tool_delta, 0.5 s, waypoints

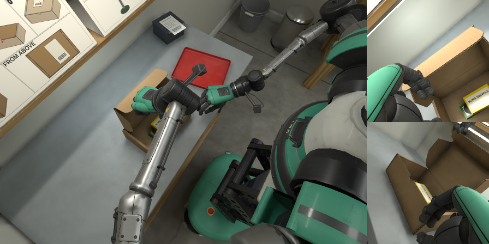R 116 738 403, -40 91 -9, -89 -41 -20, 13, tips 15 33 124, 24 61 125, 6 61 125, -10 40 66, -22 39 60. L -60 566 306, 2 100 0, 81 -2 -59, 36, tips 15 -21 125, 23 -73 126, 7 -73 125, -10 -40 66, -21 -39 59. Base. Camera 814, 4 90 43, 100 -5 0

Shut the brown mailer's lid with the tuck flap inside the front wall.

R547534544496498507501t500499500i500500500m500500500r500500500l500500500 L538414478473499500495t500498500i500504499m500504500r500500500l501500500
